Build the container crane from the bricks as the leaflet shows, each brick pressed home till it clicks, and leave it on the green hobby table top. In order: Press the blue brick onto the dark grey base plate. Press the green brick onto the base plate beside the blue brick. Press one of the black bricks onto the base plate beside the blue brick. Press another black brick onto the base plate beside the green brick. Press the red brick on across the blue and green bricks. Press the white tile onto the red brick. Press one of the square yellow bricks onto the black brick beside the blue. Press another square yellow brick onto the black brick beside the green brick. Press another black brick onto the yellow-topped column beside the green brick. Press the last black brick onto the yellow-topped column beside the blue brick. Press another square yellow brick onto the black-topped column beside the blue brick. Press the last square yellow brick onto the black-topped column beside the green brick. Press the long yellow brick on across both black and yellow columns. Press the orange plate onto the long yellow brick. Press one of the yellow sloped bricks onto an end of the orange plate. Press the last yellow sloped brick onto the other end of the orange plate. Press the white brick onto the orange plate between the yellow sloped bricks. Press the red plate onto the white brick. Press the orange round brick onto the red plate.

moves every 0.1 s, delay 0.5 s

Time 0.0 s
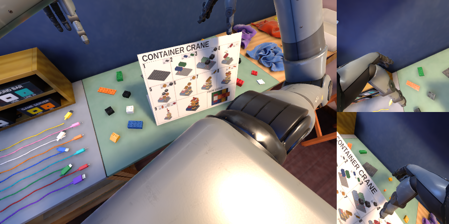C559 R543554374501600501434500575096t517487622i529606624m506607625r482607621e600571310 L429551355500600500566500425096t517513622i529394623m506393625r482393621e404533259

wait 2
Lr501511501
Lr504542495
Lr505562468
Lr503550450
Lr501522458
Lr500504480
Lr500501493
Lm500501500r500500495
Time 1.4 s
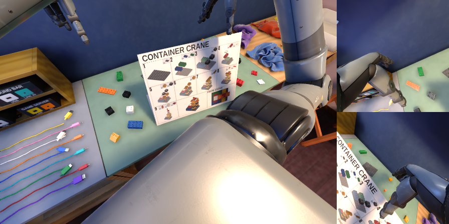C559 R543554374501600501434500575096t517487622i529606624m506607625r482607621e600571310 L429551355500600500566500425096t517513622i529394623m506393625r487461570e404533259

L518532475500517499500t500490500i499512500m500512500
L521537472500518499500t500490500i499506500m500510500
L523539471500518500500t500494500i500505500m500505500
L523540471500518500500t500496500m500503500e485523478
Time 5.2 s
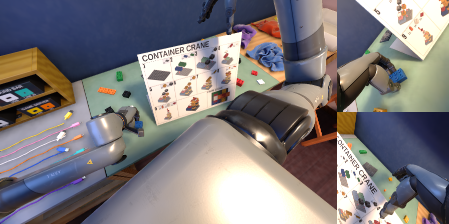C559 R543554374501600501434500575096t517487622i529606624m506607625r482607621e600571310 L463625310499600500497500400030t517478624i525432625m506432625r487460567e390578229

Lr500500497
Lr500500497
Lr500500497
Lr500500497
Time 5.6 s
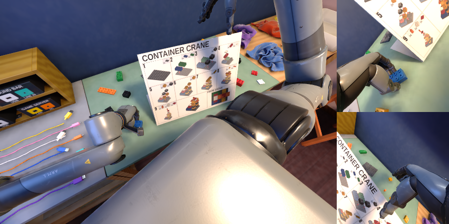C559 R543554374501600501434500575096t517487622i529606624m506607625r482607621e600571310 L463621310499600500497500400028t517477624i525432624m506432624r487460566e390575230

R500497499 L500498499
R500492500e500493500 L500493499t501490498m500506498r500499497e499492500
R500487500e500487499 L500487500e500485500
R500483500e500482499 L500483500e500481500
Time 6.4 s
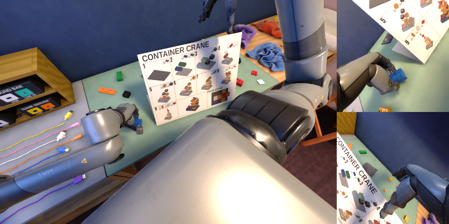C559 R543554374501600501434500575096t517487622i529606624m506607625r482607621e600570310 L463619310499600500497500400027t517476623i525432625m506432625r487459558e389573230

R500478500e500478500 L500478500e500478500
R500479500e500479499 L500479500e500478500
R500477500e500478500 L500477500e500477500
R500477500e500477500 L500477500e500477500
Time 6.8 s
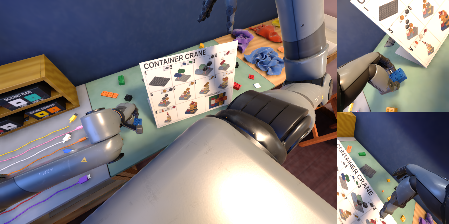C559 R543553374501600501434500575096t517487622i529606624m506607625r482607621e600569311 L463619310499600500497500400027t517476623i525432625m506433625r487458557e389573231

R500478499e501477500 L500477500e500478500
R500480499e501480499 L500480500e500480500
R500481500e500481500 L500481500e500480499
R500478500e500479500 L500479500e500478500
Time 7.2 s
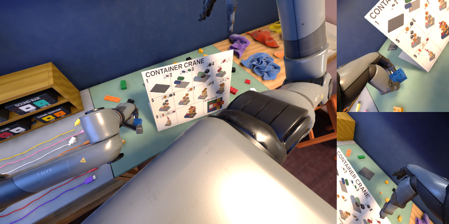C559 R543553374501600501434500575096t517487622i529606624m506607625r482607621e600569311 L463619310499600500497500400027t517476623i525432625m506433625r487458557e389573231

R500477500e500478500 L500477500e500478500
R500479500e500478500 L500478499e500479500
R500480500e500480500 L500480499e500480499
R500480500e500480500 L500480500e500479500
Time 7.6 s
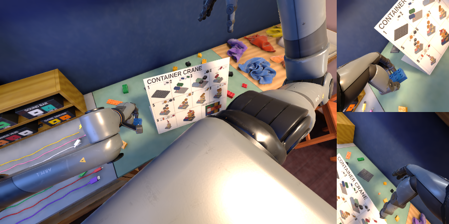C559 R543552374501600501434500575096t517487622i529606624m506607625r482607621e600569311 L463618310499600500497500400027t517476623i525432624m506433625r487458557e389573231

R500478500e500479500 L500479500e500478500
R500478500e500478500 L500478500e500478500
R500478499e500478500 L500478500e500478500
R500481499e501480498 L500481500e500480499
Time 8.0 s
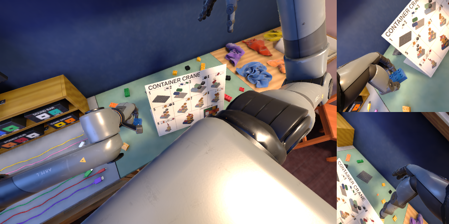C559 R543553374501600500434500575096t517487622i529606624m506607625r482607621e600569311 L463618310499600500497500400027t517476623i525432625m506433625r487458557e389573231

R500485500e501483497 L500485500e501482499
R499491500e500489498 L500491500e500488499
R499496500e500494500 L500496500
R500499500
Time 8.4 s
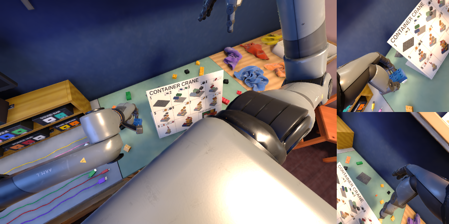C559 R543553374501600501434500575096t517487622i529606624m506607625r482607621e600569310 L463618310499600500497500400027t517476623i525432625m506433625r487458557e389573231

hold
hold
L500499499
hold
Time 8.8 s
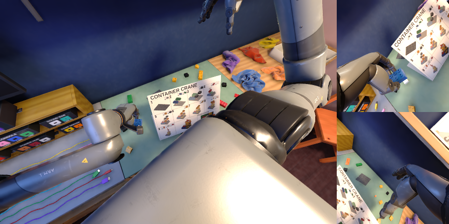C559 R543555374501600501434500575096t517487622i529606624m506607625r482607621e600571310 L463620310499600500497500400027t517476623i525432624m506433625r487458557e389575231

B498500494
B495500481
B492500465
R504499498 L503499499 B489501451
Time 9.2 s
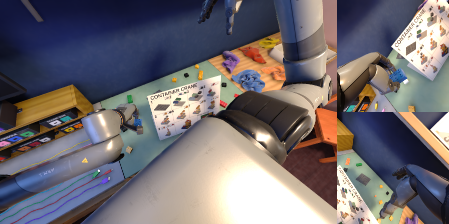C559 R543554374501600501434500575096t517487622i529606624m506607625r482607621e600571310 L463620310499600500497500400027t517476623i525432624m506433625r487458557e389575230

B486501441
B483501434
L501499500500501500500 B482501429
R500499498 B481501426
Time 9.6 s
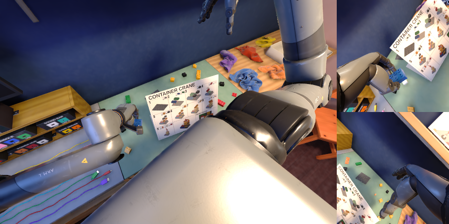C559 R543554374501600500434500575096t517487622i529606623m506607625r482607621e601571309 L463620310499600500497500400027t517476623i525432625m506433625r487458557e390574230

R500499499 B481501426
B482501430
B484501436
B486501445
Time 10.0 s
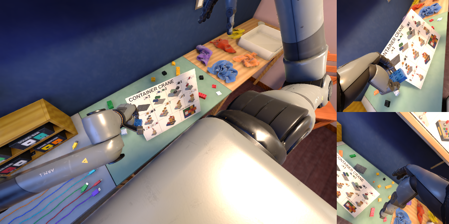C559 R543554374501600500434500575096t517487622i529606623m506607625r482607621e600571309 L463620310499600500497500400027t517476623i525432624m506433625r487458557e389575230

B489501456
R497500500 L498500499 B493501470
B496500485
R496500501 L497501500500499500500 B500500493
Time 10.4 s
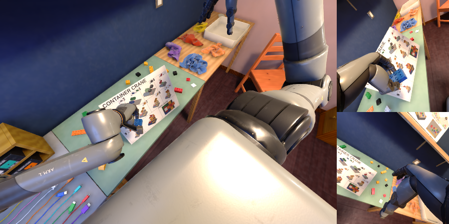C559 R543554374501600501434500575096t517487622i529606623m506607625r482607621e600571310 L463620310499600500497500400027t517476623i525432624m506433625r487458557e389574231

B507500486
B515500469
R500501502 L500500502 B522499451
B527499438
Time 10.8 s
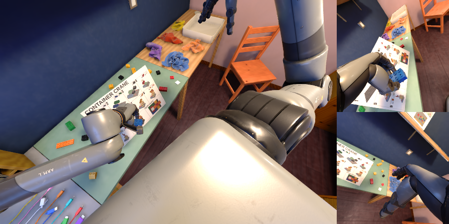C559 R543554374500600501434500575096t517487622i529606623m506607625r482607621e600571310 L463620310499600500497500400027t517476623i525432624m506433625r487458557e389574231

R502501503 B531498431
R502500501 L501500501500501500500 B533498428
B532498428
B530498434
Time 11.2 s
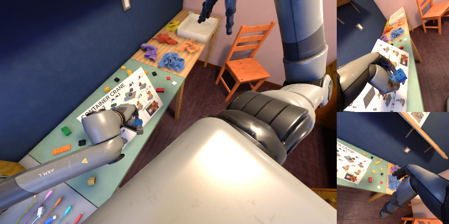C559 R543554374501600501434500575096t517487622i529606623m506607625r482607621e601571311 L463620310499600500497500400027t517476623i525432624m506433625r487458557e390575231

B526498443
B521499456
R500500499 B514499472
R499499498 B506500488
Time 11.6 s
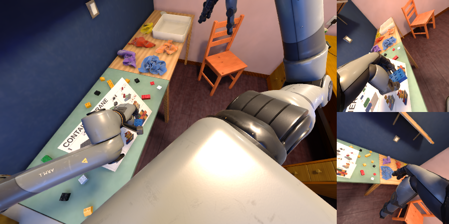C559 R544554374501600500434500575096t517487622i529606623m506607625r482607621e600571309 L463620310499600500496500400027t517476623i525432624m506433625r487458557e390575230

R498498497 L499499497500499500500 B501500492
B499500482
R501499498 B499500465
R503501501 L502500502 B500500449
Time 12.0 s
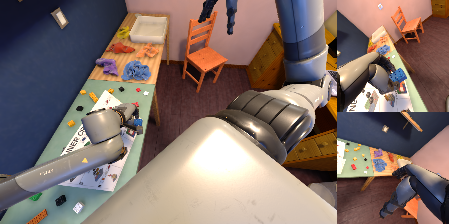C559 R543554374501600500434500575096t517487622i529606623m506607625r482607621e600571309 L463620309499600500496500400027t517476623i525432624m506433625r487458557e389574230

B500500438
B500500431
R501499499 L501500499500501500500 B500500427
R501498497 B500500426
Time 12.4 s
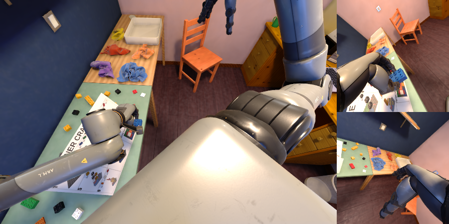C559 R543554374501600501434500575096t517487622i529606623m506607625r482607621e601571310 L463620310499600500497500400027t517476623i525432624m506433625r487458557e390575231

R500499498 B500500429
B500500436
B500500446
B500500458
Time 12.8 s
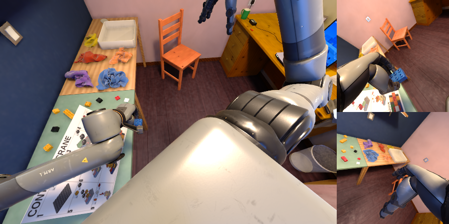C559 R543554374501600500434500575096t517487622i529606623m506607625r482607621e600571309 L463620310499600500497499400027t517476623i525432624m506433625r487458557e389575230

B500500472
R498499499 L498499499t500491499i500506499r500499499 B500500488
R497499500 L497499499500499500500
R497500500 L498500499
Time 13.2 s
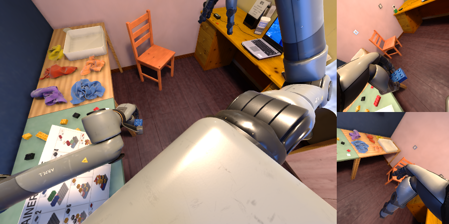C559 R543554374501600500434500575096t517487622i529606623m506607625r482607621e600571309 L463620310499600500496499400027t517476623i525432624m506433625r487458557e389575230

hold
R500500500
hold
Lt501489498m500505498
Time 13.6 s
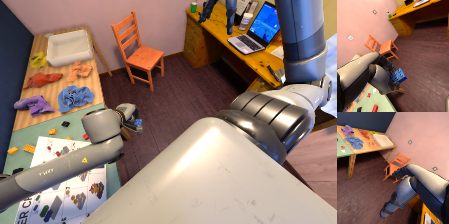C559 R543554374501600501434500575096t517487622i529606623m506607625r482607621e600571310 L463620310499600499497499400027t517477624i525433625m506433625r486457556e389574230

hold
hold
Le502506498
Le507520494
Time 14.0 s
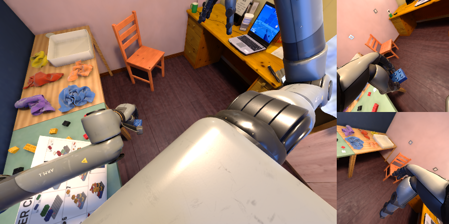C559 R543554374501600501434500575096t517487622i529606623m506607625r482607621e600571310 L463620310499600499497499400027t517477624i525433625m506433625r486457556e389575230

Le512531490
Le516536489
Le519536489
Le521535489
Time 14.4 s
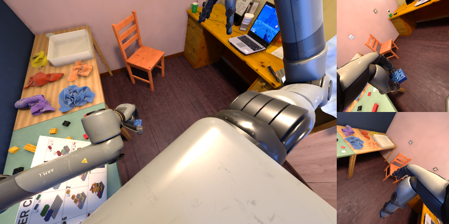C559 R543554374501600501434500575096t517487622i529606623m506607625r482607621e600571310 L463620310499600499497499400027t517477624i525433625m506433624r486457556e390576230

Le523533490
Le518523493
hold
hold
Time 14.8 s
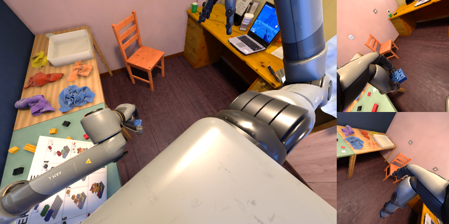C559 R543554374501600500434500575096t517487622i529606623m506607625r482607621e600571310 L463620310499600499497499400027t517477624i525433625m506433624r486457556e396590226

hold
hold
L500489500500501500500
L499479501500503500500t502489498
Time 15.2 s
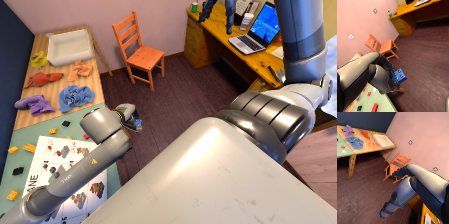C559 R543554374501600501434500575096t517487622i529606623m506607625r482607621e600571310 L463620310499600499497499400027t517477624i525433625m506433624r486457556e403599222

L489474503500505500500
L474476504500505500500
L459484505500506499500
L449493504500506499500
L444499500501506500500
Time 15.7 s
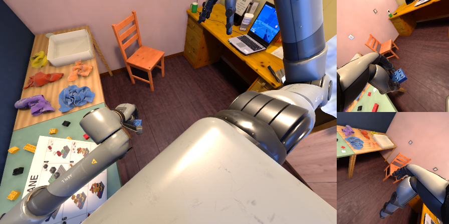C559 R543554374501600501434500575096t517487622i529606623m506607625r482607621e600571310 L463617310499600500496500400027t517477624i525433625m506433624r486457556e402598224

L444500496501506500500
L445500491500506500500
L447500486500505500500
L448500481500505500500
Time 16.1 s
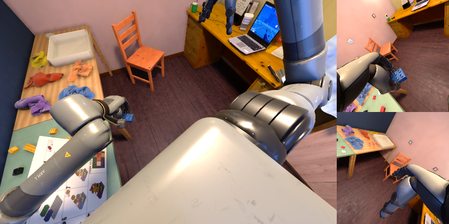C559 R543554374501600500434500575096t517487622i529606623m506607625r482607621e600571310 L450609312499600500488499401027t518477624i525433625m506433624r486457556e395592218

L450500476500506500500
L452500472500506500500
L454500468500506500500
L457500465500506500500
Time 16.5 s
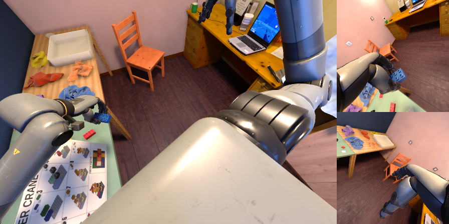C559 R543554374501600501434500575096t517487622i529606623m506607625r482607621e600571310 L426608309500600500479500402027t518477624i525433625m506433624r486457556e390586203

L460500462499506500500
L463500460499506500500
L465500457500506500500
L468501454500506500500
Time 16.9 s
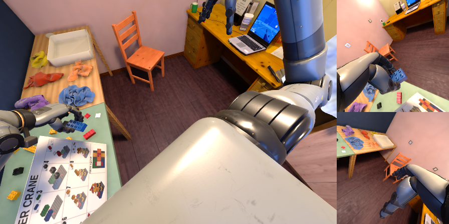C559 R543554374501600500434500575096t517487622i529606623m506607625r482607621e600571310 L405608299500600501470501404027t518477624i525433625m506433624r486457556e389578186

L471501453499506500500
L474500451499506500500
L476500450499506500500
L479501449499506500500
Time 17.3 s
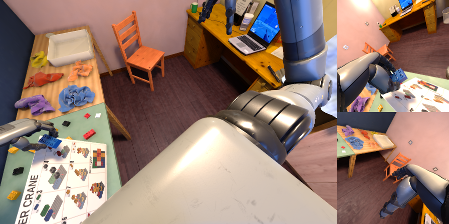C559 R543554374501600500434500575096t517487622i529606623m506607625r482607621e600571310 L388608282500600501462501408027t518477624i525433625m506433624r486457556e392569171

L481501447499506499500
L484501446499506499500
L487501445499506499500
L489501444498506500500
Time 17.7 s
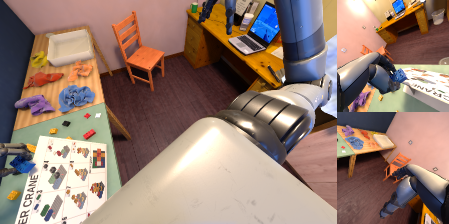C559 R543554374501600500434500575096t517487622i529606623m506607625r482607621e600571310 L376608262500600501454501411027t518477624i525433625m506433624r486457556e398564159

L491502444498506500500
L493507445498506499500
L495515447499506499500
L496528454499506499500
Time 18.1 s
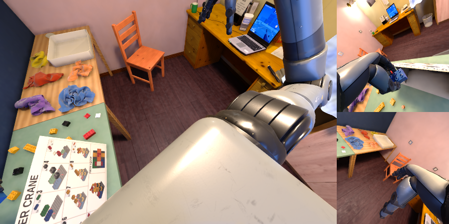C559 R543554374501600500434500575096t517487622i529606623m506607625r482607621e600571310 L368608239501600502446502416027t518477624i525433625m506433624r486457556e407565150

L497539462498506500500
L498548473498506500500e504508500
L499553483499506499500e500508503
L500555492499506499500
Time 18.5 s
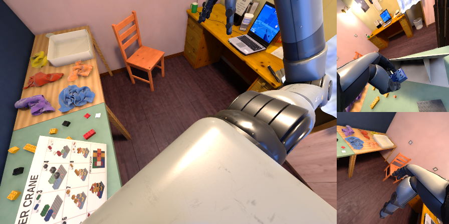C559 R543554374501600500434500575096t517487622i529606623m506607625r482607621e600571310 L364610216501600501439502421027t518477624i525433625m506433624r486457556e415569144

L500556497500506500500
L500555499500506501500
L500554500500506501500t500489498m500504499
L501550500499506500500
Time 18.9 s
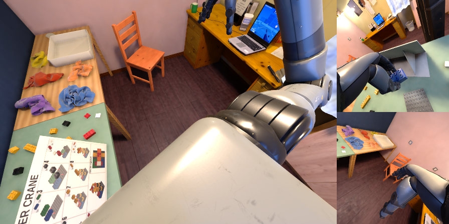C559 R543554374501600501434500575096t517487622i529606623m506607625r482607621e600571310 L362627202501600501432501427027t518477624i525433625m506433624r486457556e418573143

L501544500499506500500
L500535501500505501500
L501527501500504501500
L501519500
